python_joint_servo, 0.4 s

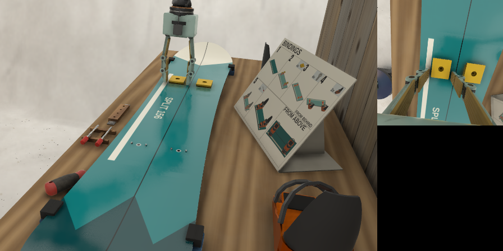R joints 59 58 58 -5 68 -56, 525 -871 28, -9 0 -100, -1 -100 0, 76. Torso joints 20. Base. Camera -760 -1088 483, 88 11 -46, 15 -99 7
arm.servo_j([1.027, 1.005, 1.004, -0.086, 1.183, -0.982])
arm.gripper.move(0.076)
torso.move(0.020)
base.move(0.000, 0.000, 0.000)

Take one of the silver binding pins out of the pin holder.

arm.servo_j([1.038, 0.958, 1.016, -0.076, 1.213, -0.999])
arm.gripper.move(0.036)
